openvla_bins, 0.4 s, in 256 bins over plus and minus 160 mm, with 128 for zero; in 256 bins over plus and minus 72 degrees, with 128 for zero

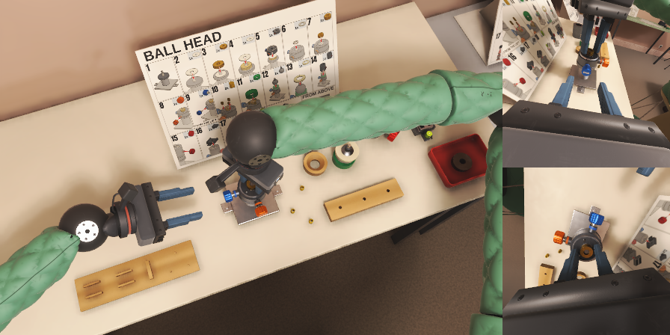R 3 31 890, 0 38 93, -79 -57 23, 30. L -121 74 879, 88 -17 44, 35 87 -35, 45. Camera 950, 0 -37 -93

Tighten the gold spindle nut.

128 129 128 128 96 50 68 128 128 128 128 128 128 105
